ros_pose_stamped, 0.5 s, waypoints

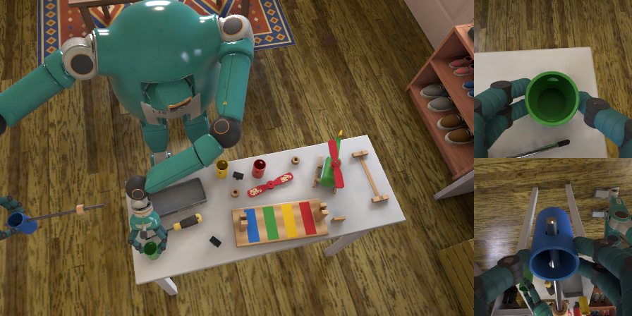R 441 -490 218, 2 37 -93, -100 3 -1, 36, tips 0 -27 145, 12 26 146, -12 26 146. L 562 -151 65, 57 -5 -82, -10 -99 -1, 39, tips 0 28 145, 12 -28 146, -12 -28 146. Base. Camera 853 -1 1238, -42 15 -90, 23 97 6
right_pose: {position: {x: 0.4415, y: -0.4903, z: 0.2177}, orientation: {x: -0.685, y: 0.704, z: 0.127, w: 0.137}}
right_gripper: {position: 0.0359}
right_thumb: {thumb_x: 0.0000, thumb_y: -0.0272, thumb_z: 0.1453}
right_index: {index_x: 0.0115, index_y: 0.0259, index_z: 0.1457}
right_middle: {middle_x: -0.0115, middle_y: 0.0259, middle_z: 0.1458}
left_pose: {position: {x: 0.5624, y: -0.1509, z: 0.0650}, orientation: {x: 0.953, y: -0.051, z: 0.299, w: 0.011}}
left_gripper: {position: 0.0387}
left_thumb: {thumb_x: 0.0000, thumb_y: 0.0278, thumb_z: 0.1448}
left_index: {index_x: 0.0115, index_y: -0.0275, index_z: 0.1465}
left_middle: {middle_x: -0.0115, middle_y: -0.0283, middle_z: 0.1459}
base: {forward: 0.0000, left: 0.0000, turn_left: 0.000}

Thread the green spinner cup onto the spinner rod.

right_pose: {position: {x: 0.4414, y: -0.4902, z: 0.2182}, orientation: {x: -0.685, y: 0.704, z: 0.128, w: 0.138}}
right_gripper: {position: 0.0213}
right_thumb: {thumb_x: 0.0000, thumb_y: 0.0067, thumb_z: 0.1304}
right_index: {index_x: 0.0115, index_y: -0.0002, index_z: 0.1366}
right_middle: {middle_x: -0.0115, middle_y: -0.0013, middle_z: 0.1348}
left_pose: {position: {x: 0.5605, y: -0.1349, z: 0.0957}, orientation: {x: 0.951, y: -0.095, z: 0.292, w: 0.020}}
left_gripper: {position: 0.0230}
left_thumb: {thumb_x: 0.0000, thumb_y: 0.0071, thumb_z: 0.1376}
left_index: {index_x: 0.0115, index_y: -0.0105, index_z: 0.1414}
left_middle: {middle_x: -0.0115, middle_y: -0.0113, middle_z: 0.1419}
